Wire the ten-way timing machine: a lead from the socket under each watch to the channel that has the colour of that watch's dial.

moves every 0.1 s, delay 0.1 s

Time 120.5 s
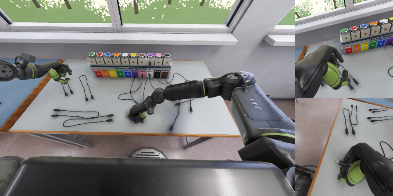C555 R485641305491591459403502525005t517532606i518562607m507543574r490541566l479539559e582568309 L402592347541590514515509402013t517473607i518433607m506457574r490460566l479461560e368548241 E501556

Rt500503500i500496500
Ri500496500
Rt500501499i500498499
Rt501508495i502492495m500500497r500500498l500500498
Rt502514492i503487492r500500497
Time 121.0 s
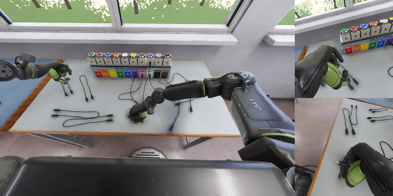C555 R485641305491591459403502525002t518533606i518558607m507543574r490541566l479539559e582568309 L402592347541590514515509402013t517473607i518433607m506457574r490460566l479461560e368548241 E501556

Rt502515492i503486492m500500497l501500497
Rt501512495i502489495m500500497r500500497
Rt501512494m500500497r500500497l501501498
Rt502514493i503487493m500500497l500500498
Rt502516491i503486491m500500497r500500497l500500498
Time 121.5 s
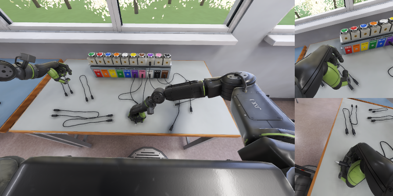C555 R485641305491591459403502525000t518535606i519557607m507543569r490541561l479540556e582568309 L402592347541590514515509402013t517473607i518433607m506457574r490460566l479461560e368548241 E501556

R501499499m500500497l500500498
R501494499m500500497r500501497l500501498
R501486499t502513493i503487493m500500497l500501498
R501477500500502499500t501509496i502491496r500501497l500501498
R502470500500505499500t501506497i501494497m500501498
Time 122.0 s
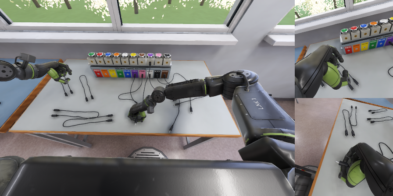C555 R485637305491591459403502525000t518535606i519557607m507543564r490541558l479541552e583566309 L402592346541590514515509402013t517473607i518433607m506457574r490460566l479461560e368548241 E501556

R503468501500509499500r499501498l500501499e504466503
R504469503500513498500m500501499l500501499e503463502
R504473505499516497500r499502499e503465500
R505476506499518497500
R506479507498519497500
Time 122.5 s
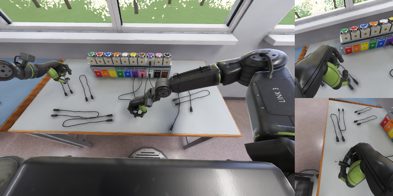C555 R486623307487591461410505542001t518535606i519557607m507545563r490542556l478542551e585549310 L402591346541590514515509402013t517473607i518433607m506457574r490460566l479461560e368548241 E501556

R506479509498519497500
R507481509498519497500i501493496
R507481510498519497500
R508483511498519497500
R508485512498519497500
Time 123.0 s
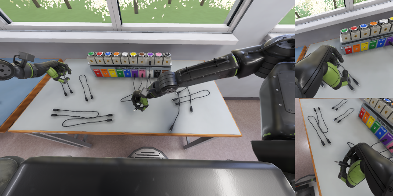C555 R489611312478591464432512573001t518535606i519557607m507545563r490543555l478542551e589538308 L402591347541590514515509402013t517473607i518433607m506457574r490460566l479461560e368548241 E501556

R509485513498519498500
R509486513498518498500
R510487514497519498500
R510488515497519498500
R510489515497519498500
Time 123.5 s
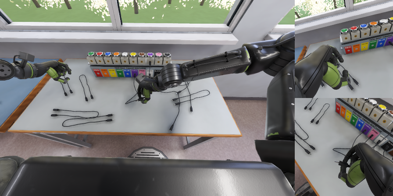C555 R494604320469590469462518591001t518535606i519557607m507545563r490543555l478542551e592535306 L402591347541590514515509402013t517473607i518433607m506457574r490460566l479461560e368548241 E501556

R511490515497518498500
R511491516497518499500e499491499
R511492517497519499500
R511492518498519499500
R511494517497518499500
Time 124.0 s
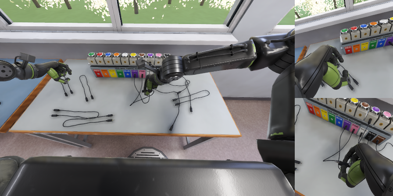C555 R499600330462589476496524597001t518535606i519557607m507545563r490543555l478542551e592532305 L402592346541590514515509402013t517473607i518433607m506457574r490460566l479461560e368548241 E501556

R511494517497518500500
R511494518497519500500
R511495518497519500500
R511496518497519500500e494496502
R511497518498519501500e496495501
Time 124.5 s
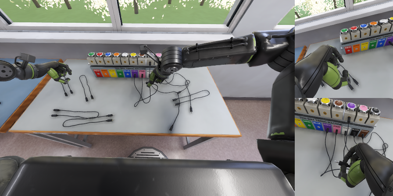C555 R504597340455588485529530591001t518535606i519557607m507545563r490543555l478542551e591531305 L402592346541590514515509402013t517473607i518433607m506457574r490460566l479461560e368548241 E501556

R511497518498518501500
R511498517497518501500
R511499517497519501500
R510500518498519501500
R510500518498519501500
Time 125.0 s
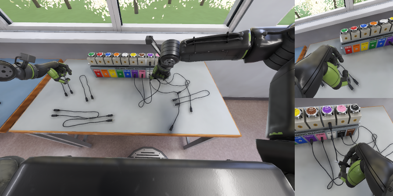C555 R509597351450587498557535574001t518535606i519557607m507545563r490543555l478542551e589530306 L402592346541590514515509402013t517473607i518433607m506457574r490460566l479461560e368548241 E501556

R510500517498519502500
R510501517498518502500e491501504
R509501517498518502500e491501504
R509501517498519503500e491502504
R508503516498519503500
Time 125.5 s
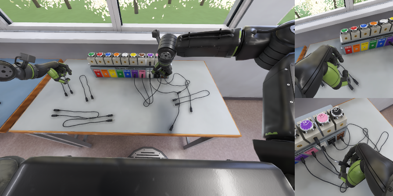C555 R514598361448585512578541548001t518535606i519557607m507545563r490543555l478542551e585531308 L402592346541590514515509402013t517473607i518433607m506457574r490460566l479461560e368548241 E501556

R508503515498518502500
R507503515499518503500
R506503514499519503500t500506498
R506504514499519503500
R505504514500518503500
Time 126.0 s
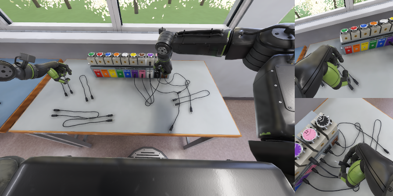C555 R517600371450583527587546518001t518534606i519557607m507545563r490543555l478542551e581534310 L402592346541590514515509402013t517473607i518433607m506457574r490460566l479461560e368548240 E501556

R505506515500515502500
R504506514500511502500
R503504512500507501500e489503503
R502502508500504501500
R501500504
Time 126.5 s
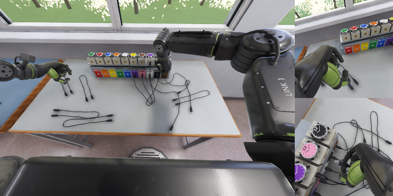C555 R519603379454581536587549499001t517534606i519557607m507545563r490543555l478542551e575537312 L402592346541590514515509402013t517473607i518433607m506457574r490460566l479461560e368548240 E501556

hold
R501499499
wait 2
R501499502501501500500
R501500505501503500500
R501500508501505500500
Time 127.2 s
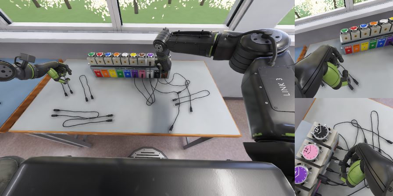C555 R519603380455581537587550498001t517534606i519557607m507545563r490543555l478542551e574538313 L402592346541590514515509402013t517473607i518433607m506457574r490460566l479461560e368548240 E501556

R502500510501505500500
R502500510501504500500
R501500508
R501499506
R502498505
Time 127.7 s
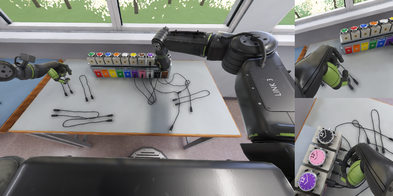C555 R520604385457580541586550492001t517534606i519557607m507545563r490543555l478542551e570539314 L402592346541590514515509402013t517473607i518433607m506457574r490460566l479461560e368548240 E501556

R502498504
R501499503
Rt502507497i501492496
Rt503509496i502491494
Rt503511495i502489493
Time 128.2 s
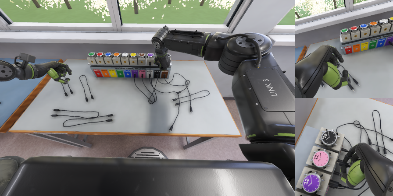C555 R520604388457581541586550492001t516534606i519557607m507545563r490543555l478542551e568540314 L402591346541590514515509402013t517473607i518433607m506457574r490460566l479461560e368548241 E501556

Rt503512494i503488492
Rt503516491i503485490
R501498503t504524485i505479484r500500501
R501498505i505478483
R502498505t505525484i506477482
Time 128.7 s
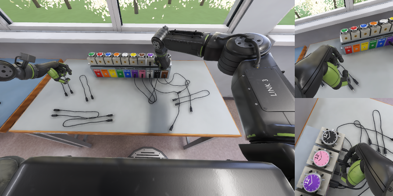C555 R519604388457581541586550492000t517535605i519557607m507545563r490543556l478542551e568541315 L402592347541590514515509402013t517473607i518433607m506457574r490460566l479461560e368548241 E501556

hold
R502498502r500500499
hold
hold
R502499504500501500500
